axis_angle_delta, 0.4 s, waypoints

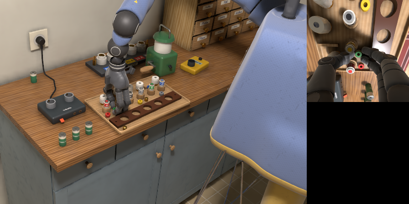R 559 189 889, 0 0 -100, -95 30 0, 19, tips 0 -22 177, 15 20 178, -15 19 178. Camera -201 1221 1817, 41 -71 -57, -83 -55 9

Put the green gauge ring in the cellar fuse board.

position: 0.3 -0.1 -0.1; rotation: 0.55 0.17 -0.82 0.4; gripper: 0.6; thumb: 0.0 0.5 0.0; index: 0.0 -0.4 0.0; middle: 0.0 -0.8 0.0
